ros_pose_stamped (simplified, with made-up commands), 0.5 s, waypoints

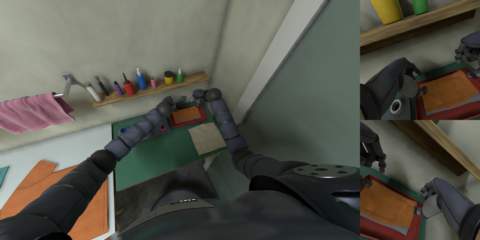R 641 -241 87, 17 6 -98, 98 5 17, 21, tips 15 22 124, 15 72 126, 7 44 74, -10 40 66, -21 39 59. L 632 -103 87, 20 -39 -90, -98 -14 -15, 21, tips 15 -22 124, 15 -72 126, 6 -43 74, -10 -40 66, -21 -39 60. Base. Camera 122 -17 652, 58 -14 -81, -23 -97 0
right_pose: {position: {x: 0.6409, y: -0.2408, z: 0.0870}, orientation: {x: 0.684, y: 0.724, z: 0.081, w: 0.039}}
right_gripper: {position: 0.0209}
right_thumb: {thumb_x: 0.0153, thumb_y: 0.0219, thumb_z: 0.1243}
right_index: {index_x: 0.0153, index_y: 0.0718, index_z: 0.1256}
right_middle: {middle_x: 0.0066, middle_y: 0.0439, middle_z: 0.0741}
right_ring: {ring_x: -0.0102, ring_y: 0.0402, ring_z: 0.0663}
right_little: {little_x: -0.0210, little_y: 0.0387, little_z: 0.0594}
left_pose: {position: {x: 0.6323, y: -0.1029, z: 0.0867}, orientation: {x: 0.726, y: -0.650, z: 0.208, w: 0.080}}
left_gripper: {position: 0.0210}
left_thumb: {thumb_x: 0.0152, thumb_y: -0.0217, thumb_z: 0.1242}
left_index: {index_x: 0.0153, index_y: -0.0722, index_z: 0.1256}
left_middle: {middle_x: 0.0058, middle_y: -0.0433, middle_z: 0.0744}
left_ring: {ring_x: -0.0096, ring_y: -0.0404, ring_z: 0.0661}
left_little: {little_x: -0.0213, little_y: -0.0390, little_z: 0.0595}
base: {forward: 0.0000, left: 0.0000, turn_left: 0.000}

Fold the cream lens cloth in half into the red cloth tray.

right_pose: {position: {x: 0.6409, y: -0.2407, z: 0.0872}, orientation: {x: 0.684, y: 0.724, z: 0.081, w: 0.039}}
right_thumb: {thumb_x: 0.0150, thumb_y: 0.0224, thumb_z: 0.1243}
right_index: {index_x: 0.0148, index_y: 0.0718, index_z: 0.1258}
right_middle: {middle_x: 0.0066, middle_y: 0.0437, middle_z: 0.0736}
right_ring: {ring_x: -0.0103, ring_y: 0.0402, ring_z: 0.0664}
right_little: {little_x: -0.0206, little_y: 0.0388, little_z: 0.0594}
left_pose: {position: {x: 0.6323, y: -0.1029, z: 0.0869}, orientation: {x: 0.726, y: -0.651, z: 0.208, w: 0.081}}
left_gripper: {position: 0.0208}
left_thumb: {thumb_x: 0.0148, thumb_y: -0.0224, thumb_z: 0.1241}
left_index: {index_x: 0.0150, index_y: -0.0721, index_z: 0.1256}
left_middle: {middle_x: 0.0057, middle_y: -0.0435, middle_z: 0.0747}
left_ring: {ring_x: -0.0097, ring_y: -0.0406, ring_z: 0.0644}
left_little: {little_x: -0.0208, little_y: -0.0391, little_z: 0.0586}
base: {forward: 0.0000, left: 0.0000, turn_left: -0.001}
